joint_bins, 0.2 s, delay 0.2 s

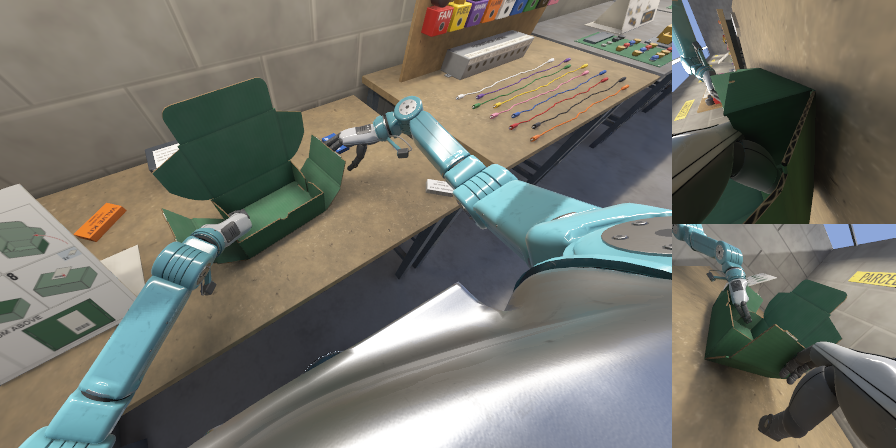R joints 49 36 -19 61 97 -72 -73, 604 -286 72, 19 36 -91, 42 81 41, 59, tips 15 10 124, 21 84 125, 4 84 125. L joints 34 20 -47 102 8 -46 -44, 578 56 35, 81 18 -55, -18 98 6, 0, tips 16 -41 124, 17 -53 125, 4 -52 124. Torso joints 259. Base. Head -28 56. Camera 150 -33 521, 49 -26 -83, -47 -88 0

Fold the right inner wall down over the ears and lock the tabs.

143 122 116 131 119 115 132 157 128 128 128 128 128 128 128 128 128 128 128 128 128 128 128 128 0 128 128 128 128 128 128 128 128 128 128 128 128 128 128 128
